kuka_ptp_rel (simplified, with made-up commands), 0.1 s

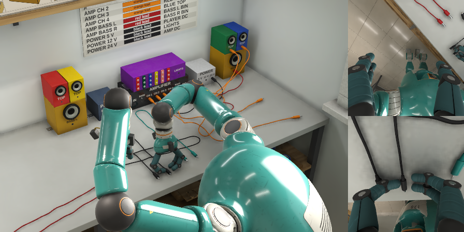R joints 95 75 -40 138 111 -97 -141, 328 -163 2, -13 11 -99, -65 -76 0, 20, tips 0 -19 129, 12 18 130, -12 18 130. L joints 157 74 -73 105 -47 113 -14, 372 167 258, 0 0 -100, 0 -100 0, 126, tips 0 75 145, 12 -74 147, -12 -74 147. Torso joints 324. Base. Camera -77 1245 1231, 22 -80 -56, -96 -27 2

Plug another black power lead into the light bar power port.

R: PTP_REL {A1 -0.05, A2 -0.27, A3 -0.22, A4 -0.10, A5 -0.33, A6 0.03, A7 0.05}
R: GRIP(19.9)
